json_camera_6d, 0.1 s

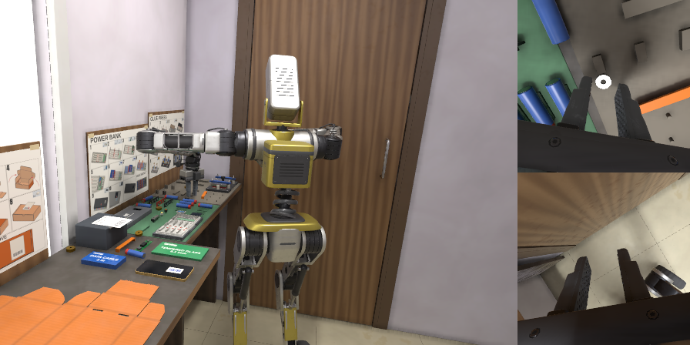R 120 0 1765, 13 83 53, 87 16 -47, 31. L -321 102 1611, -7 97 22, 64 -12 75, 27. Base. Camera 515, 7 -97 -23
{"right": {"position": [0.120, 0.000, 1.765], "rotation": [0.482, -0.526, 0.701, 0.866, 0.164, -0.473], "gripper": 0.031}, "left": {"position": [-0.321, 0.102, 1.611], "rotation": [-0.761, -0.194, 0.619, 0.645, -0.125, 0.754], "gripper": 0.027}, "base": [0.000, 0.000, 0.000]}

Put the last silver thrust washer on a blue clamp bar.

{"right": {"position": [0.120, 0.000, 1.765], "rotation": [0.482, -0.526, 0.700, 0.866, 0.164, -0.473], "gripper": 0.031}, "left": {"position": [-0.322, 0.114, 1.615], "rotation": [-0.761, -0.202, 0.617, 0.645, -0.127, 0.754], "gripper": 0.027}, "base": [0.000, 0.000, 0.000]}
